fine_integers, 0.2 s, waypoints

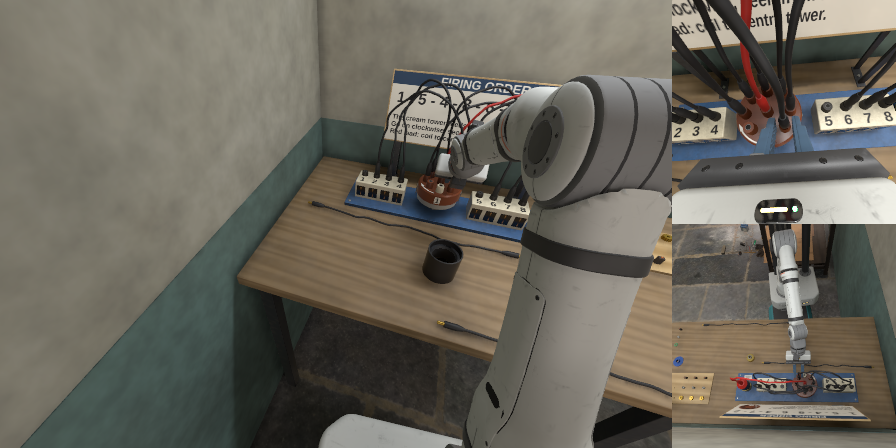R 725 -8 139, 66 -8 -75, -12 -99 0, 22. Base. Camera 4 167 599, 72 15 -68, 21 -98 0
72486,-838,13943,28895,-1746,10938,2208,0,0,0

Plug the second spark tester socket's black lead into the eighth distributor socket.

72412,-840,13991,28919,-1753,10866,2791,-8,0,-1
